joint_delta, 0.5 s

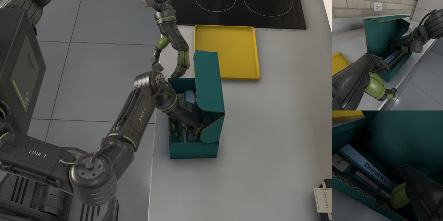R joints 94 23 -95 98 55 -83 70, 544 -60 19, 1 -18 -98, 100 8 0, 27, tips 15 18 124, 15 76 125, 7 44 67, -10 40 60, -21 41 54. L joints 126 50 -139 103 -9 30 159, 467 117 84, -33 -60 -73, -86 50 -3, 54, tips 15 -12 124, 21 -82 125, 4 -81 125, -13 -82 122, -27 -84 109. Torso joints 331. Base. Camera 506 -711 1023, -2 58 -81, 100 5 0

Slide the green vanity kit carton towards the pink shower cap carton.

R499494501495500499500485t500506500i500494499m500501497r500501499l500500498 L499495495499498500503501t500500500i497500500m500500500r500500500l500500500 B500500500
